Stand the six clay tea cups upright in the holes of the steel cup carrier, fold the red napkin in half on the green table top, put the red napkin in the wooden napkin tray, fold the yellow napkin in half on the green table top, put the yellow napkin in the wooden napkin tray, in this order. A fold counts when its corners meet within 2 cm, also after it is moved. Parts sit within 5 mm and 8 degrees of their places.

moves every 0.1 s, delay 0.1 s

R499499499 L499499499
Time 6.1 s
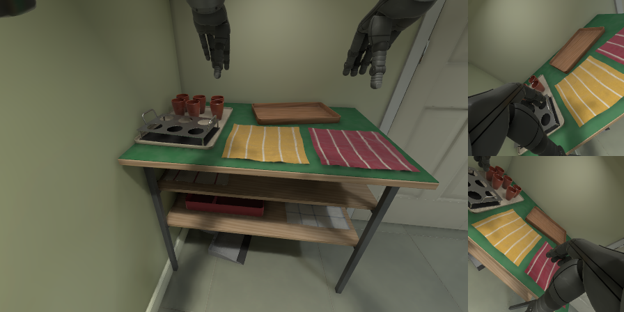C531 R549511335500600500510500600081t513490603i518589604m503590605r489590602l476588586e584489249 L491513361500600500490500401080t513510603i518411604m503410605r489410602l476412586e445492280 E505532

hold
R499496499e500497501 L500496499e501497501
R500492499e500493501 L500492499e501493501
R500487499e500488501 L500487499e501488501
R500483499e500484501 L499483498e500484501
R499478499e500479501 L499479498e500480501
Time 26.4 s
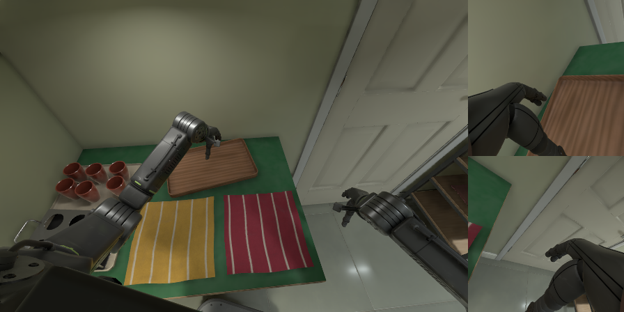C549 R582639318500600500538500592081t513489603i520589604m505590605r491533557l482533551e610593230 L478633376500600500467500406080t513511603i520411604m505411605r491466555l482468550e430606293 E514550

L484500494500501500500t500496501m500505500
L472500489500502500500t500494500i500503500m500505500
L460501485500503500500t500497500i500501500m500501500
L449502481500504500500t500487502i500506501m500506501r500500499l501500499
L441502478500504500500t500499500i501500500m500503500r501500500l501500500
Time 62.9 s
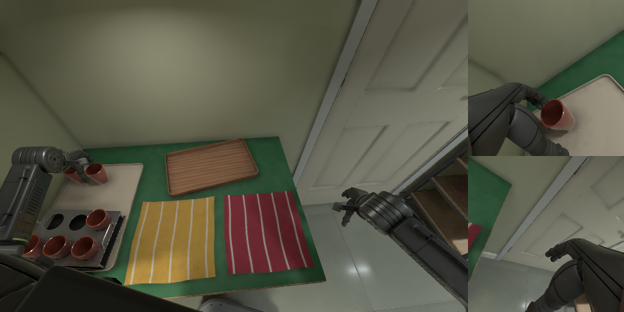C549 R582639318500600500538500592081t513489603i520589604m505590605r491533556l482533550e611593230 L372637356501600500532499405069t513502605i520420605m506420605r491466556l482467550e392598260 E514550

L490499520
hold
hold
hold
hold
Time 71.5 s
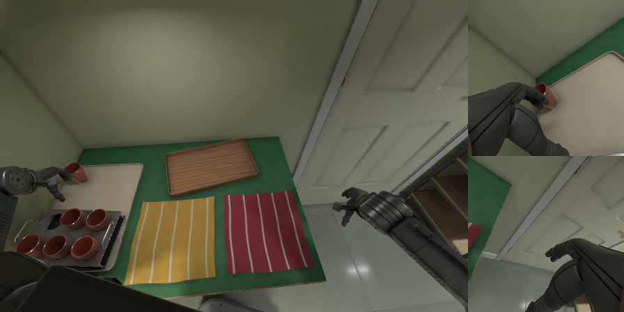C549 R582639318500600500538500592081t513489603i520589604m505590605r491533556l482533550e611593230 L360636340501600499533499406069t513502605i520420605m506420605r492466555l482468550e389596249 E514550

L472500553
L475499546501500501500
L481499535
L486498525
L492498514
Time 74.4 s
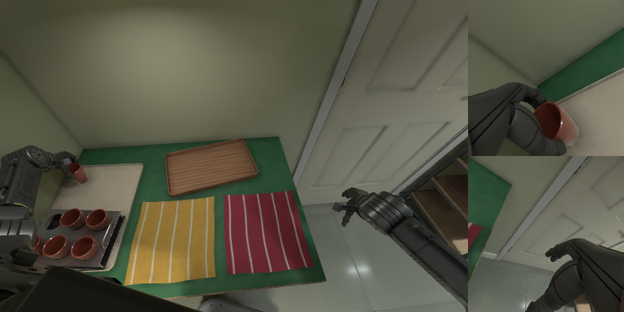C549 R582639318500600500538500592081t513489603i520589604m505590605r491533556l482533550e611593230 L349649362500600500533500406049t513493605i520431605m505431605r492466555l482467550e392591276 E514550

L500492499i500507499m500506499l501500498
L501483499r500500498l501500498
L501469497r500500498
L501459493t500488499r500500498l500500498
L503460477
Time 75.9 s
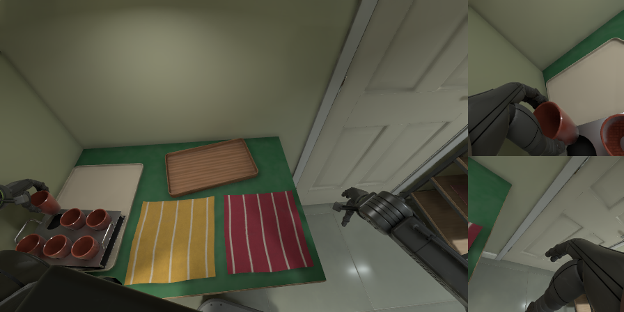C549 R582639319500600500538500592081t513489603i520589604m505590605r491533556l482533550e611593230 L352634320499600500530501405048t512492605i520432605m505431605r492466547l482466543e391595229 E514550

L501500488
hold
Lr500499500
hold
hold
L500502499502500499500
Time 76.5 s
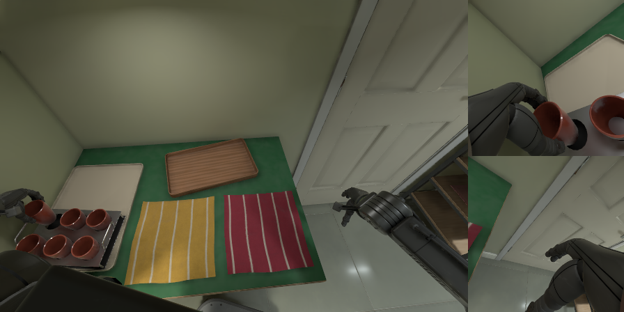C549 R582639318500600500538500592081t513489603i520589604m505590605r491533556l482533550e611593230 L353635315499600500530500405048t512492605i520432605m505431605r492464547l482465543e392595227 E514550

L500506499503500498500
L500514499503500498500
L500522499503500498500
L501526499
L501527498
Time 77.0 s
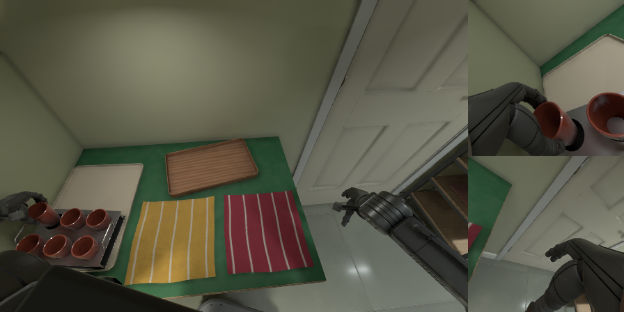C549 R582639318500600500538500592081t513489603i520589604m505590605r491533556l482533550e611593230 L353640316502600503530502405048t512492605i520432605m505431605r492464547l482465543e393597227 E514550

L501522499
L501518499
hold
hold
hold
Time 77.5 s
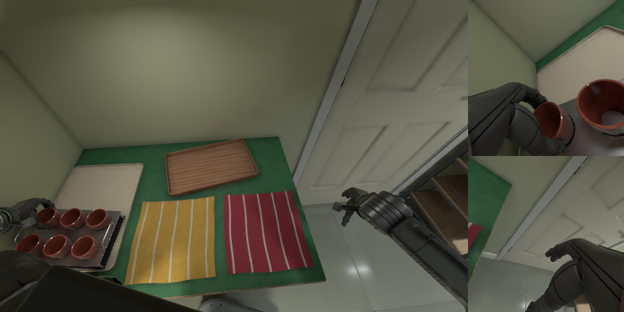C549 R582639318500600500538500592081t513489603i520589604m505590605r491533556l482533550e611593230 L353648316502600503530503405048t512492605i520432605m505431605r492464547l482465543e395600228 E514550

L500500499
hold
hold
Lt501491500i499505500m500504500
Lt500497500i500502500m500501500
Lt500501500i500499500m500499500
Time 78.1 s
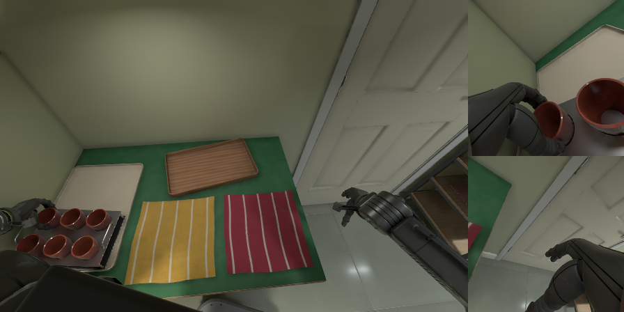C549 R582639318500600500538500592081t513489603i520589604m505590605r491533556l482533550e610593230 L353648316502600503530503405048t512492605i520431606m505431605r492464547l482465543e396600228 E514550

Lt500501500i500499500m500499500
Lt500502500i500498500m500498500
Lt500502500i500498500m500498500
Lt500505500i500494500m500494500r500500501l500500501
Lt500507500i500491500m500491500r500502503l501502502
Lr500501505l500502504
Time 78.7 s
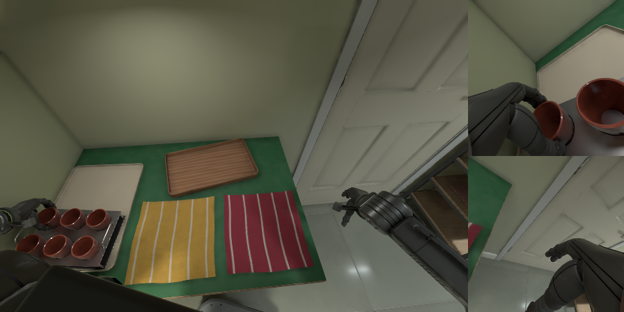C549 R582639318500600500538500592081t513489603i520589604m505590605r491533556l482533550e611593230 L353648316502600503530503405058t512497605i520426606m505426605r492464548l482465543e396600228 E514550

Lr500501503l500501503
L500498499r500500502l500500502
L500493499r500500502l500500501
L500485499l500500501
L502474499l500500501
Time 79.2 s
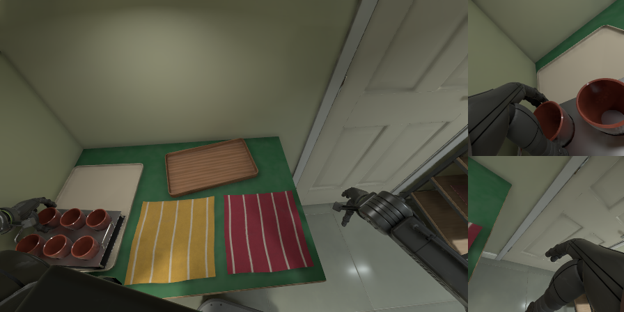C549 R582639318500600500538500592081t513489603i520589604m505590605r491533556l482533550e611593230 L353647316502600503530503405069t512502605i520420606m505420605r492466552l482467547e395599228 E514550

R499500497 L506465498r500500502l501500501
R497503493 L522466498l501500501
R494505487 L540473497r500500502l500500501
R492508483 L555483497l500500502
R490509480 L564490496
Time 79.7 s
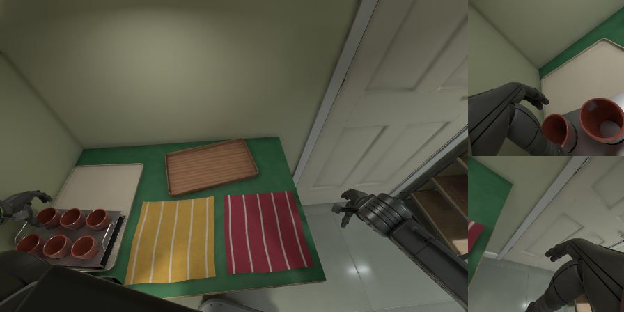C549 R581640317500600500538500592081t513489603i520589604m505590605r491533556l482533550e611593229 L358637315502600503530503405069t512502605i520420606m505420605r492466555l482467549e395598225 E514550

R489510479 L567495496500501499500
R488510478 L569497496500502499500
R487510476 L569498497500504499500
R486511475 L569498497500505500500
R486512473501500500500 L570498497499507500500
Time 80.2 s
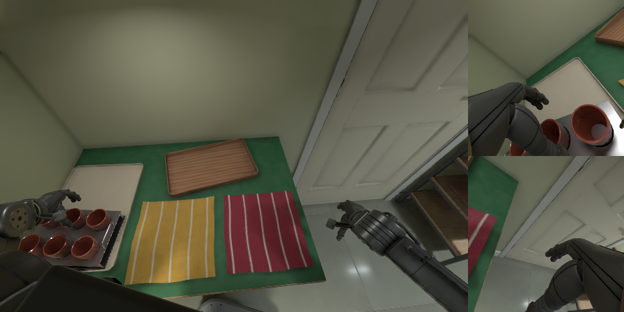C549 R576644308500600500538500592081t513489603i520589604m505590605r491533556l482533550e610595223 L386634314502600503528503404069t512502605i520420606m505420605r492466555l482467550e405604218 E514550

R485513472 L570498497499508500500
R484514471 L569497497499509500500e509505498
R484513471 L568498497499510500500e501501501
R485513473 L563498497499510500500e499501504
R486511475501500500500 L555499498499509500500e494500508
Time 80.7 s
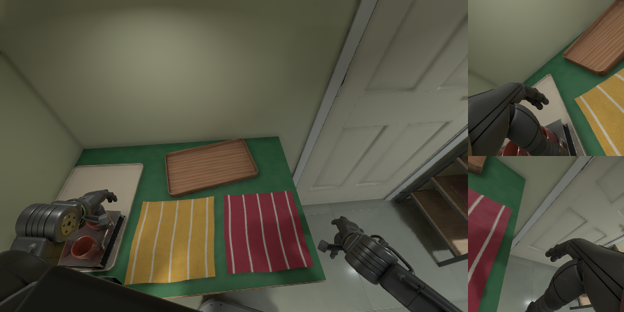C549 R570650297500600501539499592081t513489603i520589604m505590605r491533556l482533550e609596216 L414633313500600502517502402069t512502605i520420606m505420605r492466555l482467550e409606217 E514550

R489509480 L543499498499507500500e490498509
R492506486 L531500498499506500500e490497509
R495504492 L519500499e493498506
hold
R499501498
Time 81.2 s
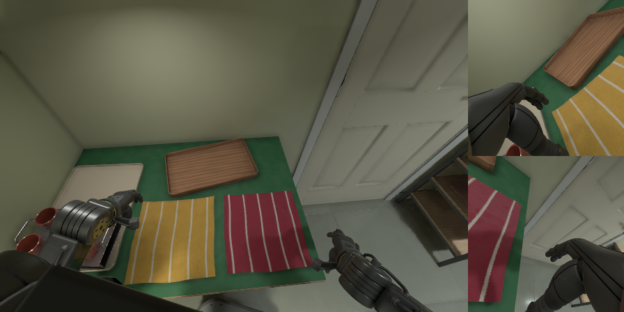C549 R567653291500600502539498592081t513489603i520589604m505590605r491533556l482533550e608597212 L428633313500600500509500400069t512502605i520420606m505420605r492466555l482467550e407606220 E514550

hold
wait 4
R501500500 L499500500
hold
hold
hold
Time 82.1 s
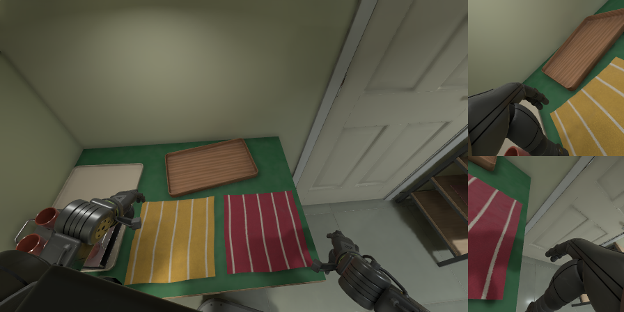C549 R567653291500600502539498592081t513489603i520589604m505590605r491533556l482533550e608597212 L429633313500600500508500400069t512502605i520420606m505420605r492466555l482467550e406605220 E514550

L502500503
L504499507
L508499514e494504521
L510499519e487502528
L510500519e485499529
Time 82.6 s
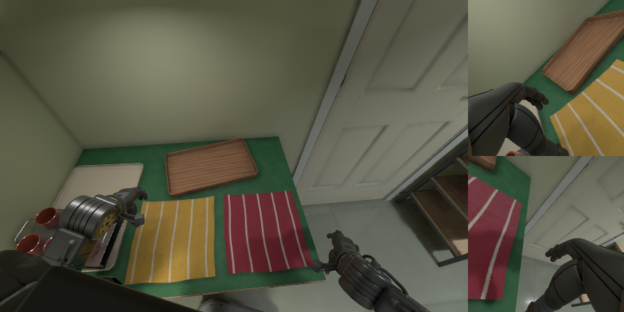C549 R567653291500600502539498592081t513489603i520589604m505590605r491533556l482533550e608597212 L430633316500600500508500400069t512502605i520420606m505420605r492466555l482467550e406607223 E514550

L508499516e487498525
L505499510e491498516
L503499504
hold
hold
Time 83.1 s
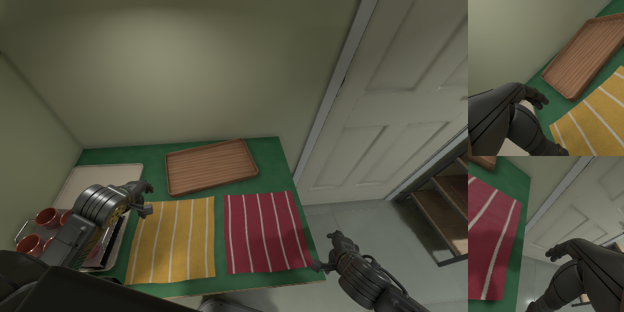C549 R567653291500600502539498592081t513489603i520589604m505590605r491533556l482533550e608596212 L433633321500600500508500400069t512502605i520420606m505420605r492466555l482467550e401606232 E514550

hold
L500500499
L504504499499500500500
L513512499498501499500
L529524499496502498500e520516506
L550536498495504497500e533524509
L575542496494508496500e546530514
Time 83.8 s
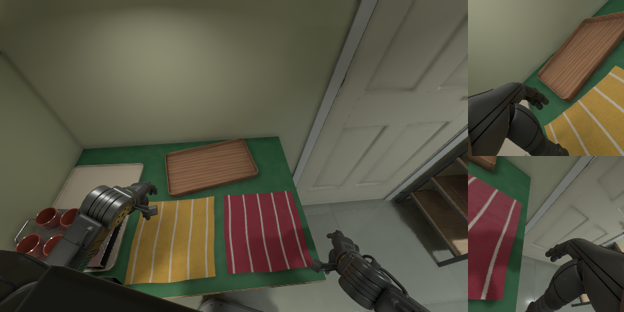C549 R567653291500600502539498592081t513489603i520589604m505590605r491533556l482533550e608596212 L438638321501600498507497400069t512502605i520420606m505420605r492466555l482467550e407610233 E514550

L599542494494512496500
L619535491496517497500
L632523487500521498500e567526527
L635508484504524499500e566520528
L626495481507525500500e561513528
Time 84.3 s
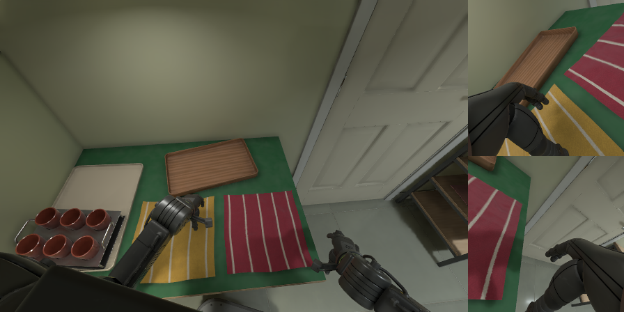C549 R567653291500600502539498592081t513489603i520589604m505590605r491533556l482533550e608596212 L480652317503600491488491401069t512502605i520420606m505420605r492466555l482467550e431622242 E514550

L609487480509523501500e553508524
L583484482509518501500e541504519
L554487487507512500500
L528492492
hold
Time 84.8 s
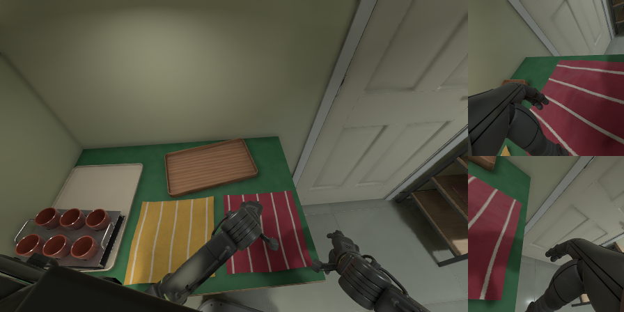C549 R567653291500600502539498592081t513489603i520589604m505590605r491533556l482533550e607596212 L516648311500600501463501407069t512502605i520420606m505420605r492466555l482467550e446624249 E514550

hold
L500499499
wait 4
L498499499
hold
hold
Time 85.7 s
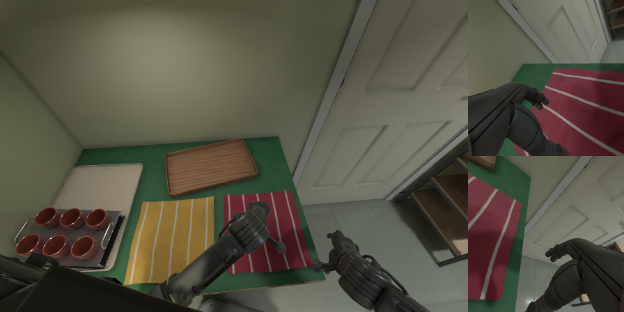C549 R567653291500600502539498592081t513489603i520589604m505590605r491533556l482533550e607596212 L518648311501600502462502408069t512502605i520420606m505420605r492466555l482467550e447624249 E514550

L498500499
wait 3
B500500501
B500497509
B501492524
B503487540
B504483552
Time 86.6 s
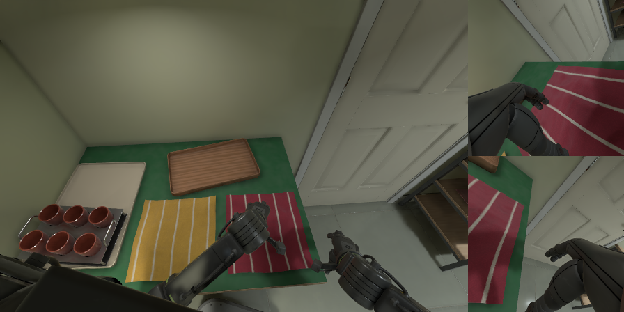C549 R567653291500600502539498592081t513489603i520589604m505590605r491533556l482533550e609596214 L518648311501600502462502408069t512502605i520420606m505420605r492466555l482467550e448624248 E514550

B505480562
B505478569
B505477571
B505478569
B505480564
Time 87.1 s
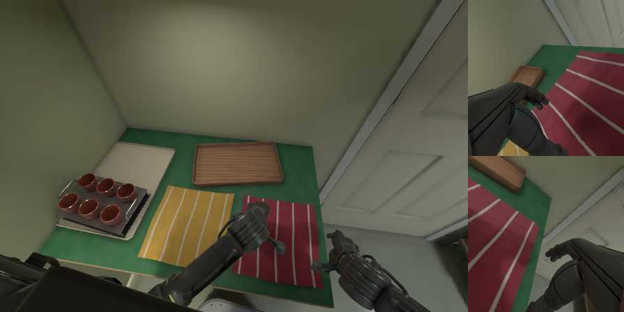C549 R567653291500600502539498592081t513489603i520589604m505590605r491533556l482533550e609596215 L517648311501600502462502408069t512502605i520420606m505420605r492466555l482467550e447624248 E514550

B504483555
B503486543
R498499499 B502491528
B501496513
hold
